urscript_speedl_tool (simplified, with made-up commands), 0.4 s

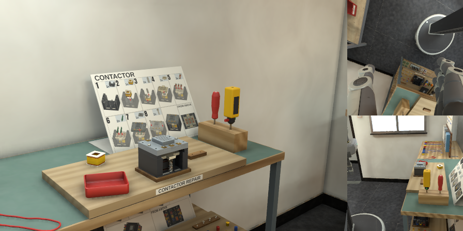R 636 225 1115, -1 100 0, -49 0 -87, 152, tips 0 -92 176, 30 90 178, 0 90 178, -30 90 178. Base. Camera 1321, 0 25 97, 100 -1 0

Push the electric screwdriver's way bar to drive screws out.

speedl(in_tool([-0.001, 0.000, 0.000, 0.00, 0.00, 0.00]), a=5)
rq_move(0)
set_thumb([0.000, 0.000, 0.000])
set_index([0.000, 0.000, 0.000])
set_middle([0.000, 0.000, 0.000])
set_ring([0.000, 0.000, 0.000])
set_base([0.205, 0.007, 0.174])
